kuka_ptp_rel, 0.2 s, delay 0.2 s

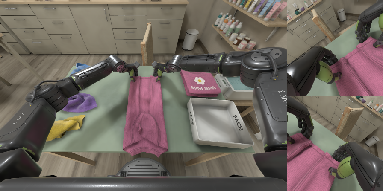R joints 95 23 -122 72 75 -26 60, 646 -86 18, 1 21 -98, 98 18 5, 34, tips 14 23 124, 21 71 125, 4 72 125, -13 72 122, -27 74 110. L joints 69 24 -76 70 55 -49 42, 645 58 19, 1 -22 -98, -97 22 -6, 34, tips 15 -22 124, 21 -71 125, 4 -72 126, -12 -71 122, -28 -73 109. Torso joints 360. Base. Head 0 52. Camera 99 0 522, 61 0 -79, 0 -100 0

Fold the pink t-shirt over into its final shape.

R: PTP_REL {A1 -0.12, A2 -0.15, A3 0.02, A4 -0.16, A5 0.02, A6 0.01, A7 0.00}
R: GRIP(34.5)
L: PTP_REL {A1 -0.10, A2 -0.03, A3 -0.01, A4 -0.14, A5 0.01, A6 0.12, A7 -0.10}
L: GRIP(34.2)
